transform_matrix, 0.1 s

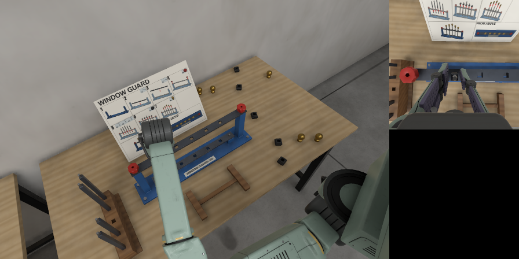R 756 107 209, 40 -14 -91, -34 -94 0, 25. Base. Camera 350 318 874, 43 -42 -80, -78 -62 -9
matrix: 0.854 -0.337 0.396 0.756 -0.305 -0.942 -0.142 0.107 0.420 0.001 -0.907 0.209; gripper: 0.025
base: 0.000 0.000 0.000

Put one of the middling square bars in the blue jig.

matrix: 0.856 -0.332 0.396 0.757 -0.302 -0.943 -0.140 0.108 0.420 0.000 -0.907 0.232
